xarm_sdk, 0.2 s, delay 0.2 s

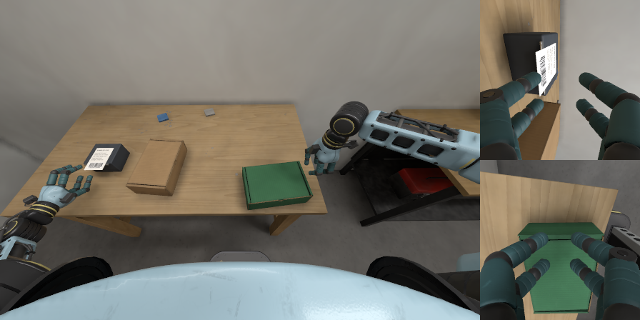R 425 -268 1003, -1 0 -100, -99 -13 1, 25, tips 19 -21 131, 19 20 131, -19 20 131, -19 -21 131. L 416 604 969, 98 0 -21, 21 0 98, 42, tips 18 29 131, 19 -29 131, -19 -29 131, -19 29 131. Base. Head 0 56. Camera 123 0 1495, 56 0 -83, 0 -100 0
right.set_servo_cartesian([424.5, -267.7, 1003.0, 179.6, 0.2, -82.5])
right.set_gripper_position(189)
right.move_thumb(18.6, -20.9, 131.0)
right.move_index(18.6, 20.2, 131.1)
right.move_middle(-18.6, 20.3, 131.1)
right.move_ring(-18.6, -20.7, 131.2)
left.set_servo_cartesian([416.4, 603.7, 968.9, 101.9, 0.2, 90.3])
left.set_gripper_position(317)
left.move_thumb(18.4, 28.9, 131.1)
left.move_index(18.6, -29.0, 131.0)
left.move_middle(-18.6, -28.6, 131.3)
left.move_ring(-18.6, 28.6, 131.2)
base.move(0.0, 0.0, 0.0)
head.move(-0.1, 56.1)

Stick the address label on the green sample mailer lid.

right.set_servo_cartesian([424.5, -267.3, 1003.1, 179.6, 0.1, -82.5])
right.set_gripper_position(192)
right.move_thumb(18.6, -20.8, 131.1)
right.move_index(18.6, 20.1, 131.1)
right.move_middle(-18.6, 20.2, 131.1)
right.move_ring(-18.6, -20.5, 131.4)
left.set_servo_cartesian([435.1, 603.9, 946.9, 108.4, 0.3, 90.1])
left.set_gripper_position(225)
left.move_thumb(18.4, 22.2, 131.1)
left.move_index(18.6, -22.3, 131.0)
left.move_middle(-18.6, -21.8, 131.3)
left.move_ring(-18.6, 21.8, 131.2)
head.move(-0.2, 55.9)
